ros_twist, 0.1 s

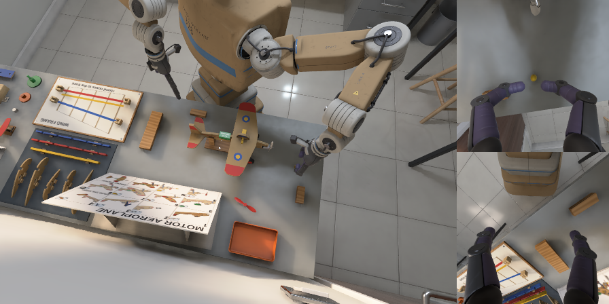R 283 27 102, 0 0 -100, 0 100 0, 126, tips 0 -74 146, 0 74 147. L 84 551 58, 11 -12 -99, -86 -51 -3, 24, tips 0 21 130, 0 -20 130. Base. Camera 445 617 880, -21 -28 -94, -80 60 0

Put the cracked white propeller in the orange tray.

right_twist: {linear: {x: 0.000, y: 0.000, z: 0.000}, angular: {x: 0.00, y: 0.00, z: 0.00}}
right_gripper: {position: 0.126}
right_thumb: {thumb_x: 0.000, thumb_y: 0.000, thumb_z: 0.000}
right_index: {index_x: 0.000, index_y: 0.000, index_z: 0.000}
left_twist: {linear: {x: 0.006, y: -0.045, z: 0.059}, angular: {x: -1.02, y: -0.73, z: 0.22}}
left_gripper: {position: 0.024}
left_thumb: {thumb_x: 0.000, thumb_y: 0.000, thumb_z: 0.000}
left_index: {index_x: 0.000, index_y: 0.000, index_z: 0.000}
cmd_vel: {linear: {x: 0.000, y: 0.000}, angular: {z: 0.00}}
